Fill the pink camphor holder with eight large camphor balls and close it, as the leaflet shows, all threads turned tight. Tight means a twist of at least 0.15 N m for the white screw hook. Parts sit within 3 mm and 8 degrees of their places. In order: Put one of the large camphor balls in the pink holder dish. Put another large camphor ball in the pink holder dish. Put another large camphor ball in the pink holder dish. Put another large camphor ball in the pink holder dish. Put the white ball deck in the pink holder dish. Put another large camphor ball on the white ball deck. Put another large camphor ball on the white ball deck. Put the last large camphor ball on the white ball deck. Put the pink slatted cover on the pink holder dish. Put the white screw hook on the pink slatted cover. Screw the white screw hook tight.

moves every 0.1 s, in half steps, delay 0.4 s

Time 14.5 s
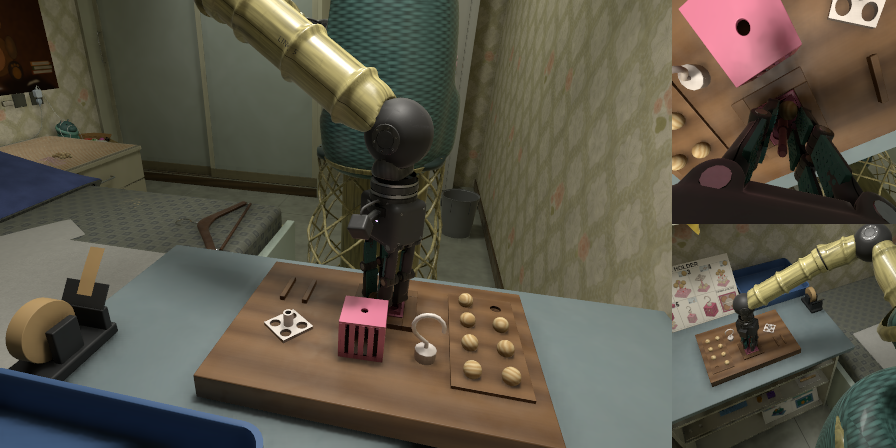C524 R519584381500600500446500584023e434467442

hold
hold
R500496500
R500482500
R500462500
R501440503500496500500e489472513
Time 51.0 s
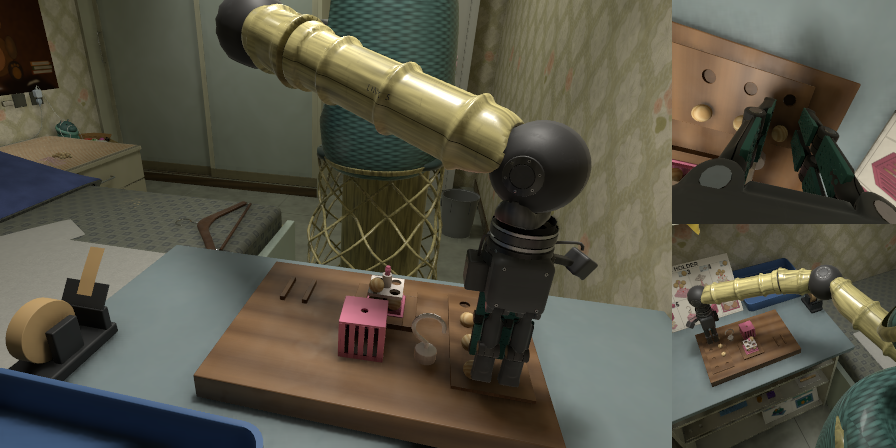C524 R548585345500600500479500402032e467497429

R500500500500500500485
hold
hold
hold
R500498500
R499486502500502500500
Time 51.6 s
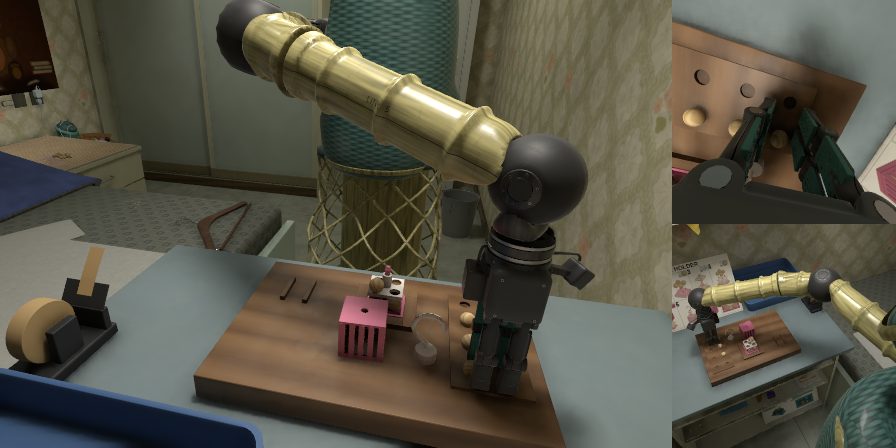C524 R548587345500600500479500402028e467500429

R499468504500506500500
R489444513500516500500
R477430528500526500500e454446509
R464432549500530500500e433440515
R452446564502532501500e418442522
R444462574503534499500e410448526
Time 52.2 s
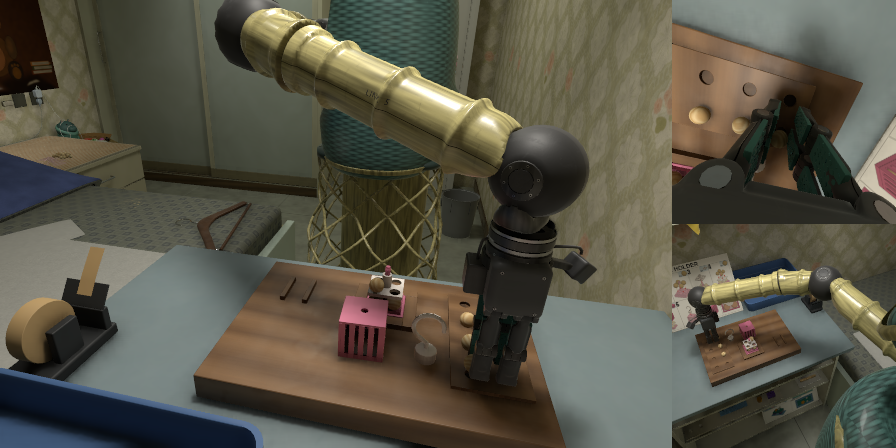C524 R548583345500600500476500403020e466497429

R441480577503532499500e412458528
R445498572503530499500
R454510560504526499500
R472518539504518501500
R486522521502512501500
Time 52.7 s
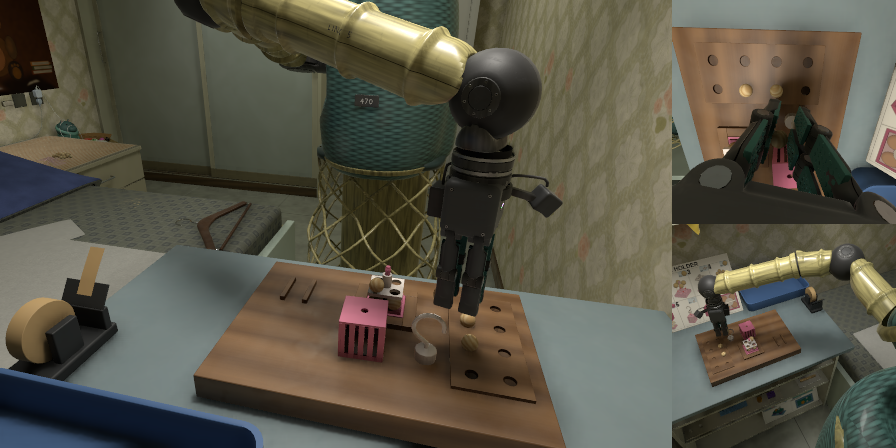C524 R537568359500600499450499413020e447481434

R495516509
hold
hold
hold
R499516502e497516497
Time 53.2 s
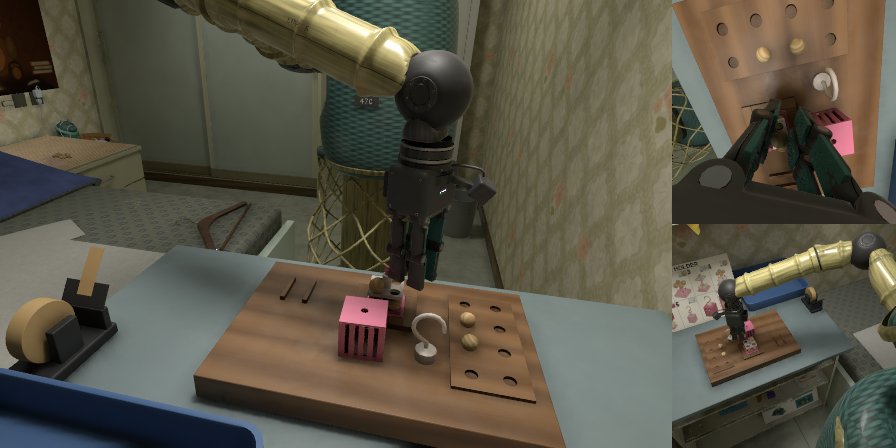C524 R527571373500600500433500426020e434476439

R499530504
R499532502
R500522500
R500512500
hold
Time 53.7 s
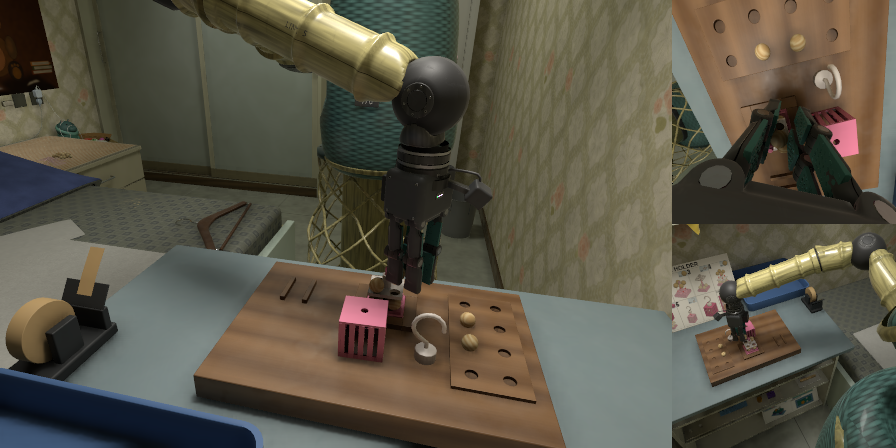C524 R526572373500600500433500426020e433477439

hold
hold
hold
R502500501500500500511
hold
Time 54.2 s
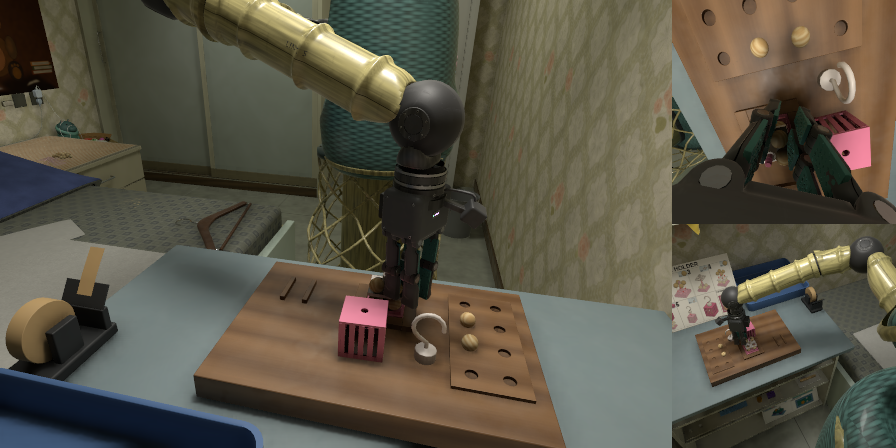C524 R526578373500600500433500426020e433480438

hold
hold
R500494500
R500482500500502500500
R510472501500506500500e504488501
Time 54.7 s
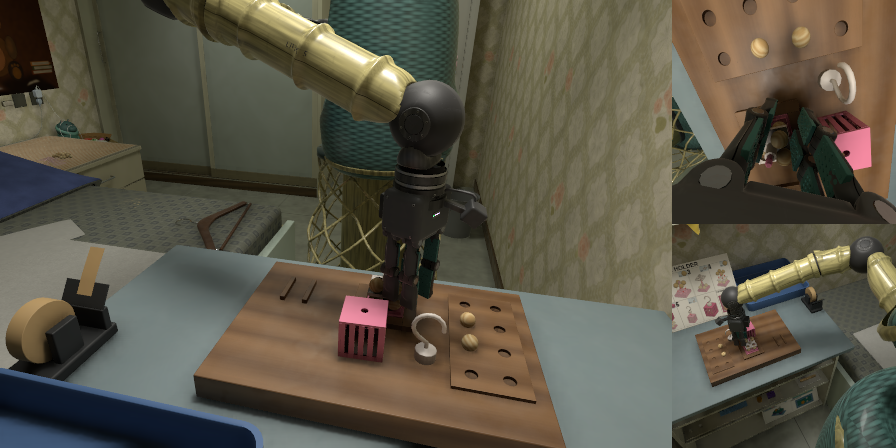C524 R526578373500600500433500426032e433480438

R528466504500514500500e518486498
R549478505500520500500e535490491
R566506506500522500500e552498484
R568528507500520500500e560514479
R556536505500518500500
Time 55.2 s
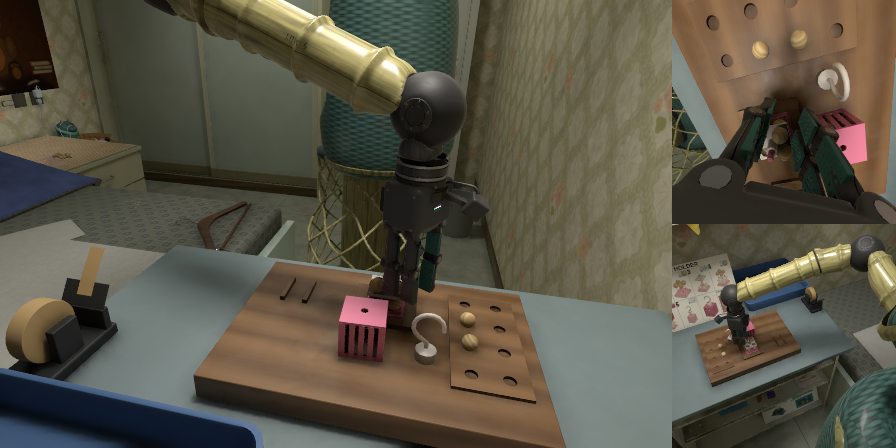C524 R527575373500600500431500427032e434478439

R537532502500516500500
R522522503500510500500
R512514502
R504508499498502499500
R500502500
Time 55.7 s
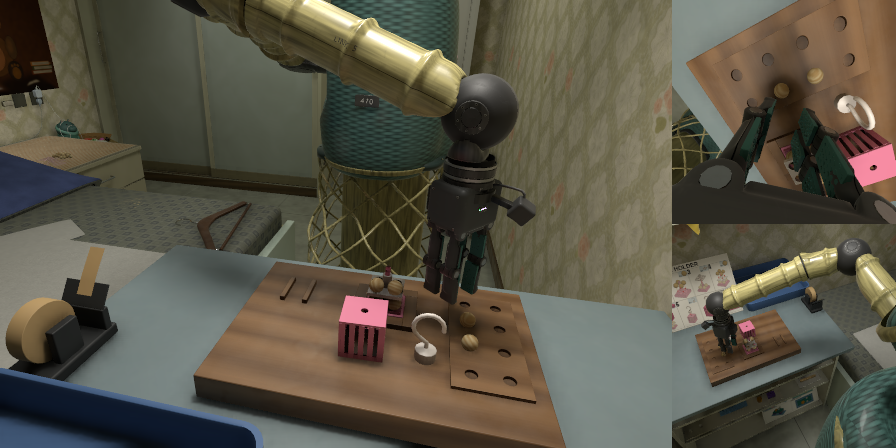C524 R543577375500600500419500442032e446479435

hold
hold
R500516500
R501530498e501520496
R501530498e502526494
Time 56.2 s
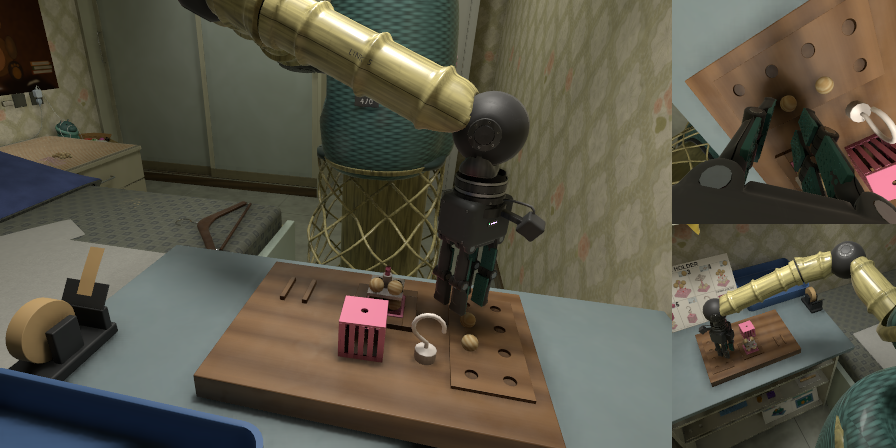C524 R546581375500600500416500446032e450480434

R501520498
R500510500500500500500
hold
hold
R500500500500500500485
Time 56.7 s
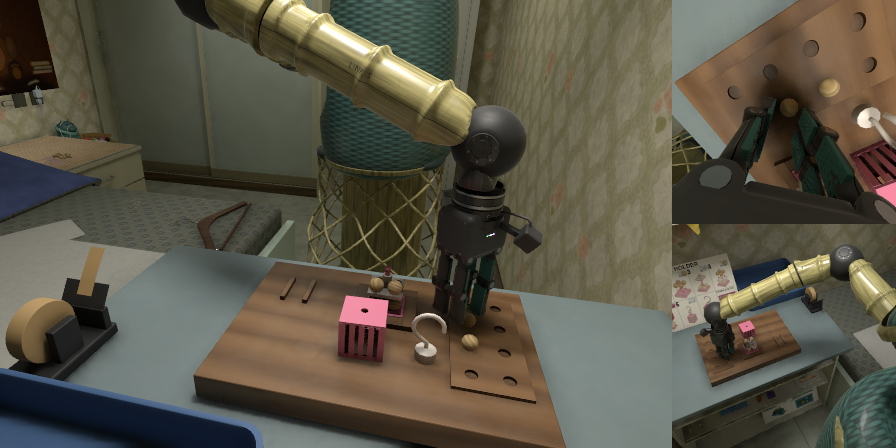C524 R546585375500600500416500446032e450484433

hold
hold
hold
R500498500
R499486502
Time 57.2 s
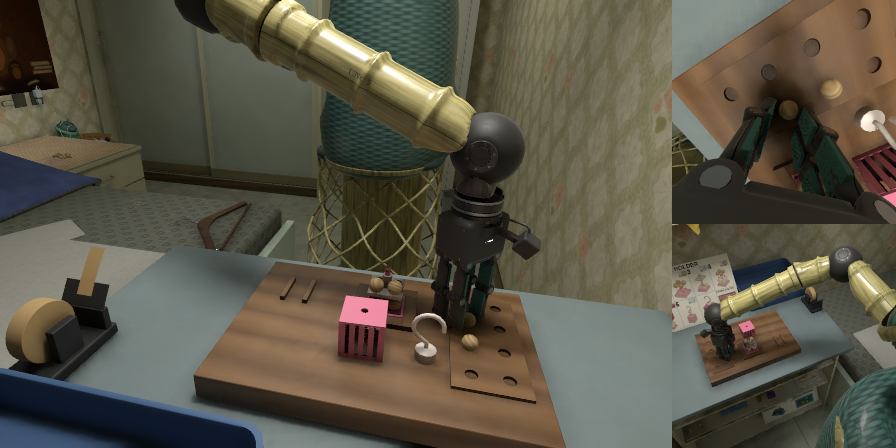C524 R546587374500600500416500446025e450484433

R497468503500502500500
R480450510500508500500
R462438518500514500500e455456520
R443438529500516500500e438454527
R430446537502516501500e429454532
R422456541502516501500e424458537
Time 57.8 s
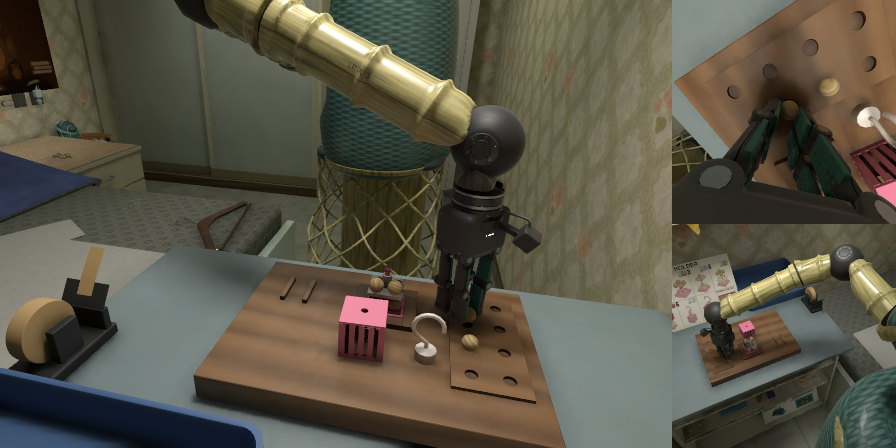C524 R546583375500600500415500447020e450482433

R420470542502516501500e423466539
R424490537502514501500e431478535
R436510531502512501500e446494526
R459522520502510501500
R484524509502508501500
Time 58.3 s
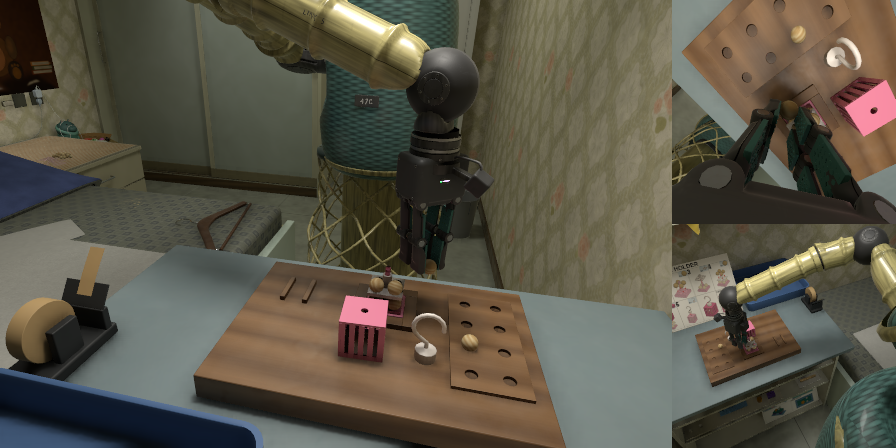C524 R530568383500600499409500459020e433469441

R495516502
hold
hold
hold
R503516499
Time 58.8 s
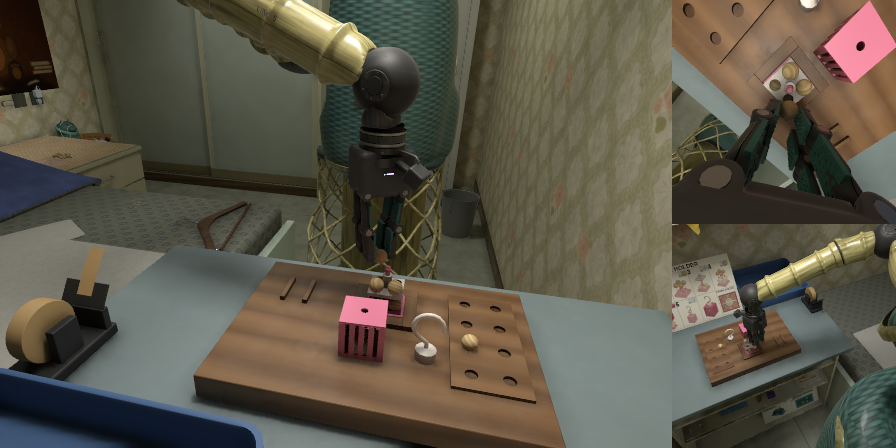C524 R516570390500600500405500470020e420467447

R503530497
R503532497
R501522498e500518494
R500512500
hold
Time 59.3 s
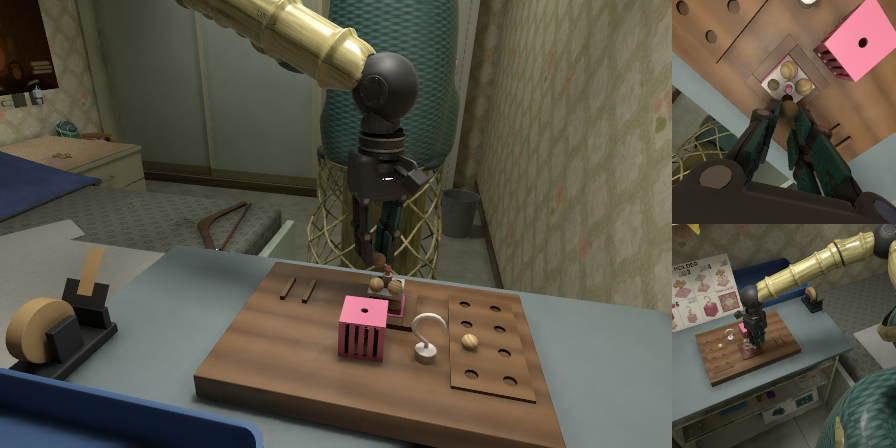C524 R515572390500600500405500470020e421468447

hold
R502500501
hold
hold
hold
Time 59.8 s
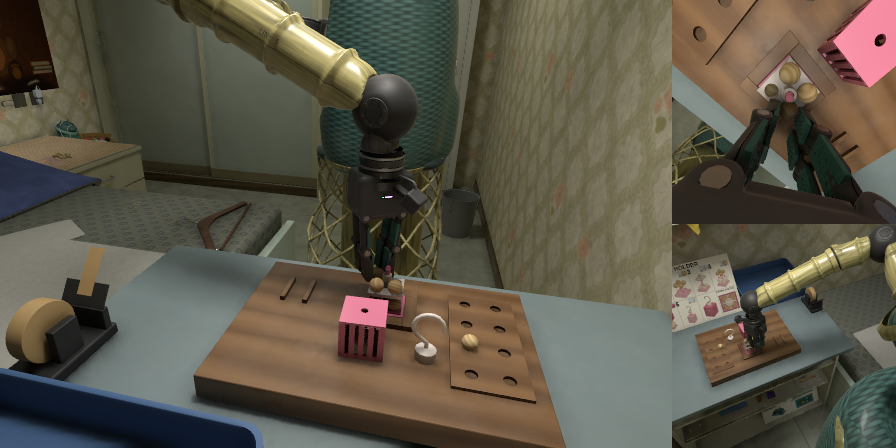C524 R516578389500600500405500470020e421471445

hold
R500500500500500500511
hold
hold
hold
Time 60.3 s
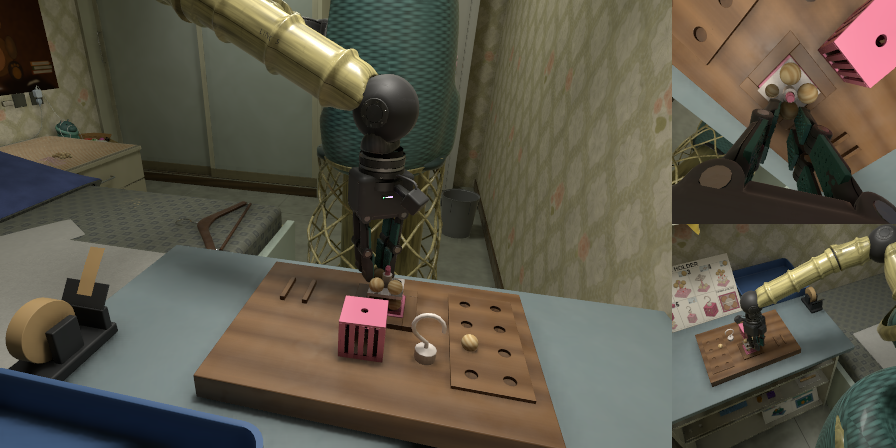C524 R516578389500600500405500470020e422471445

R500496500
R500486500500502500500
R503474499500506500500
R512460491500514500500
R523452483500524500500e520478498
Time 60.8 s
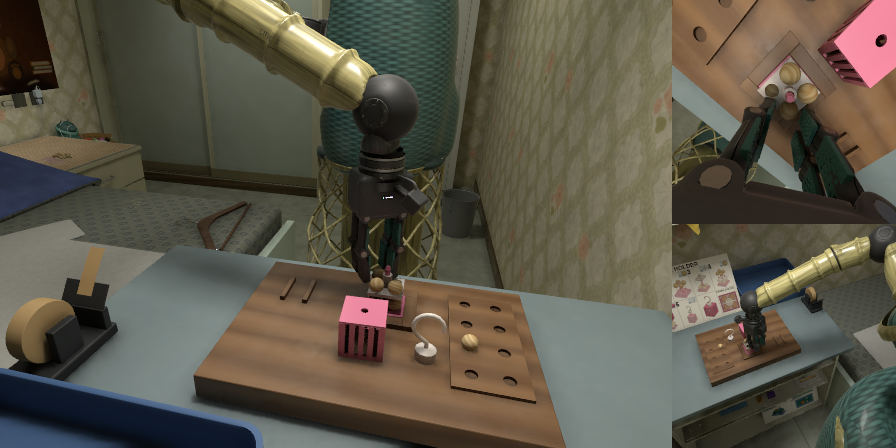C524 R516578389500600500405500470032e421471445

R540460470500530500500e538486488
R552478459500532500500e559494478
R559496453500534500500e567504473
R560508451500534500500e569514471
R557516452500534500500e569520471
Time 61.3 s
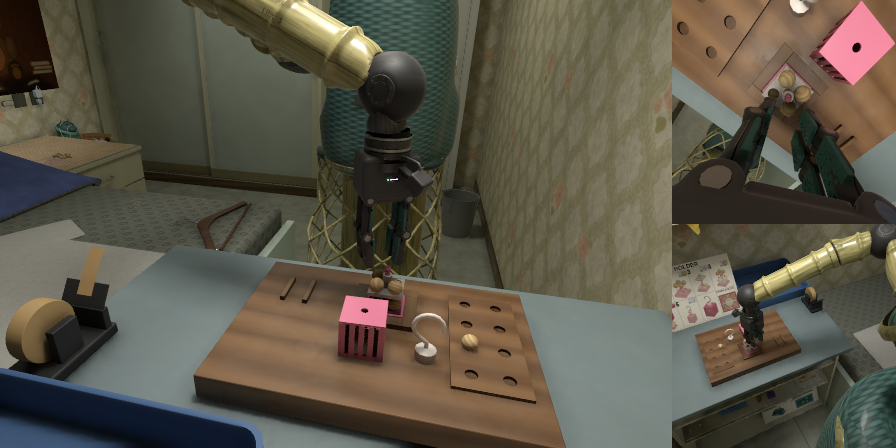C524 R518570387500600500402500481032e424466446

R556522454500534500500e569524473
R554530455498534499500e568526475
R551536456498532499500e567528479
R543536462498530499500e557530482
R535534472498526499500e545528486
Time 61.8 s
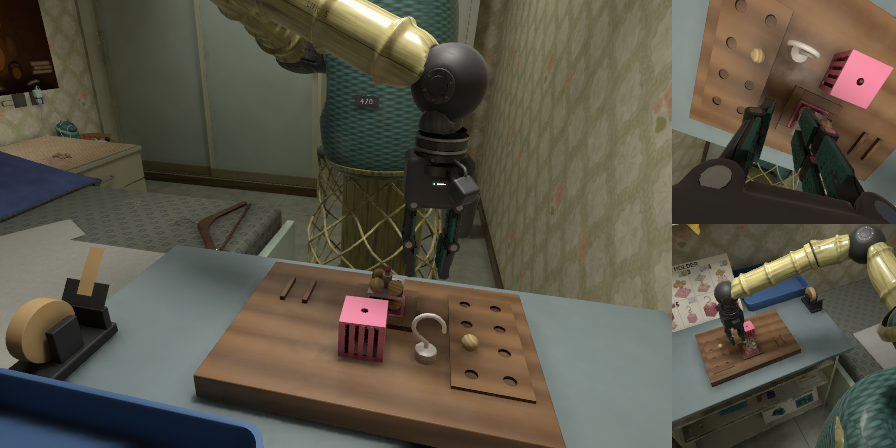C524 R534568374500600501401500513032e442468439

R521530482497518501500e530520492
R512522491497512501500e517514495
R503512497e503506499
hold
hold
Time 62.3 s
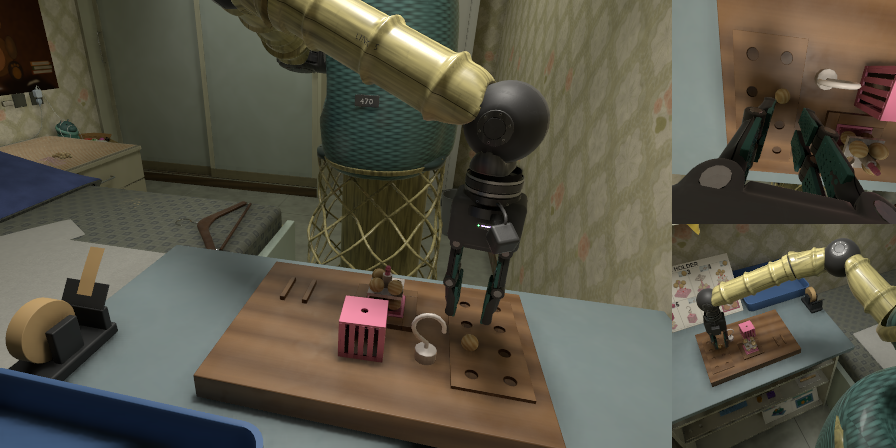C524 R547577364500600501409500541032e458476433

hold
R499514502
R497528501
R498530499
R500522500
